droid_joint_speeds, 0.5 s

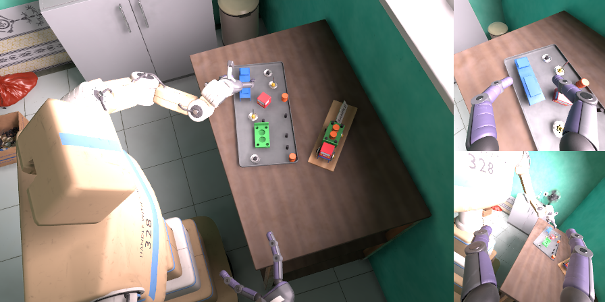R joints 48 60 -35 105 -65 56 111, 310 -180 336, -24 96 -17, 87 28 41, 126, tips 0 -74 146, 0 74 147. L joints 28 38 -50 95 65 -84 126, 487 477 103, 50 58 -64, 80 -58 11, 69, tips 0 48 146, 0 -37 147. Torso joints 539. Base. Camera 274 -342 1257, 7 43 -90, 96 -28 -6

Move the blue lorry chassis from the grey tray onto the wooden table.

[-0.01, 0.01, 0.01, 0.01, 0.01, 0.00, 0.01, 0.00, 0.000, 0.000, 0.000, 0.000, 0.000, 0.000, 0.38, -0.45, -0.10, -0.95, -0.08, -0.25, 0.24, 0.68, 0.000, -0.030, -0.004, 0.000, 0.041, -0.008, 0.000, 0.000, 0.000, 0.000]
